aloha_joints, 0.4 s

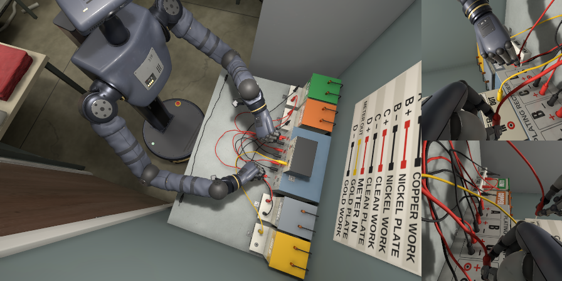R joints 37 24 -25 81 79 -50 -102, 691 -124 107, 79 21 -58, -11 97 20, 0, tips 16 38 124, 16 59 126, 7 45 63, -10 43 56, -21 42 51. L joints 50 12 -39 99 24 -69 -46, 664 17 219, 79 20 -57, -24 97 1, 0, tips 15 -38 124, 16 -59 126, 7 -45 63, -10 -43 56, -22 -41 51. Torso joints 664. Base. Camera 573 -275 975, -17 20 -97, 88 48 -5
[0.879, 0.203, -0.688, 1.726, 0.410, -1.204, -0.804, 0.00, 0.015, -0.038, 0.124, 0.016, -0.059, 0.126, 0.007, -0.045, 0.063, -0.010, -0.043, 0.056, -0.022, -0.041, 0.051, 0.652, 0.427, -0.430, 1.415, 1.377, -0.873, -1.779, 0.00, 0.016, 0.038, 0.124, 0.016, 0.059, 0.126, 0.007, 0.045, 0.063, -0.010, 0.043, 0.056, -0.021, 0.042, 0.051, 0.664, 0.000, 0.000, 0.000]

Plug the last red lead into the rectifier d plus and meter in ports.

[0.925, 0.222, -0.716, 1.674, 0.499, -1.141, -0.843, 0.01, 0.017, -0.054, 0.118, 0.019, -0.042, 0.120, 0.007, -0.045, 0.062, -0.011, -0.043, 0.056, -0.021, -0.041, 0.051, 0.680, 0.400, -0.424, 1.334, 1.459, -0.911, -1.900, 0.00, 0.017, 0.051, 0.120, 0.018, 0.045, 0.121, 0.007, 0.045, 0.062, -0.010, 0.043, 0.056, -0.021, 0.042, 0.051, 0.663, 0.000, 0.000, 0.000]
